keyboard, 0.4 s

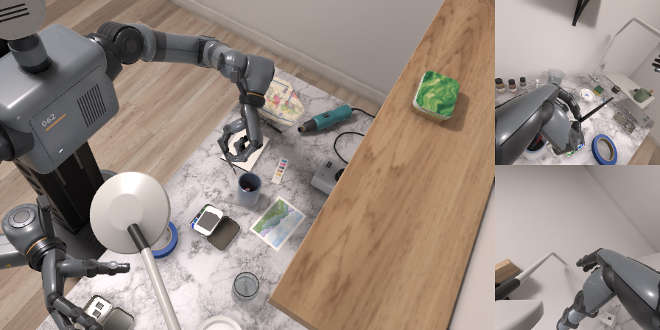R -165 682 164, 98 9 -18, -15 -29 -95, 96, tips 17 -13 122, 29 106 124, 6 107 125, -18 107 121. L 21 804 537, -67 59 -45, -65 -17 74, 0, tips 17 -35 108, 24 -52 109, 6 -45 64, -13 -42 57. Camera 1062, 8 84 54, 100 -9 0

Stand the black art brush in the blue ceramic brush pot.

L> d63 r4 w15 k6 q20 j12 thumb 1 -1 0 ring 0 -1 -1
